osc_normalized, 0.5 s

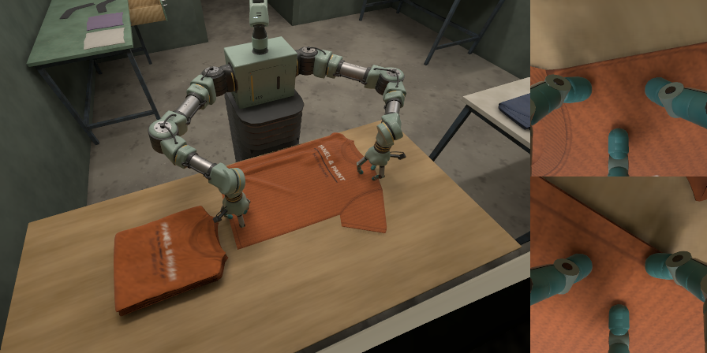R 545 -293 16, 0 0 -100, -100 -1 0, 48, tips 0 -32 147, 28 16 147, -27 16 147. L 543 301 19, 0 0 -100, 100 1 0, 48, tips 0 32 146, 28 -16 146, -28 -16 147. Base. Camera 1035 -345 893, -58 20 -79, 35 94 -2

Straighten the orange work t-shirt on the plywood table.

[0.003, 0.006, 0.002, 0.000, 0.000, 0.000, 0.47, 0.000, 0.033, -0.003, -0.030, -0.012, -0.002, 0.028, -0.021, -0.003, -0.003, -0.008, -0.014, 0.000, 0.000, 0.000, 0.45, 0.000, -0.024, 0.000, -0.025, 0.013, 0.000, 0.030, 0.017, 0.000, 0.000, 0.000, 0.000]
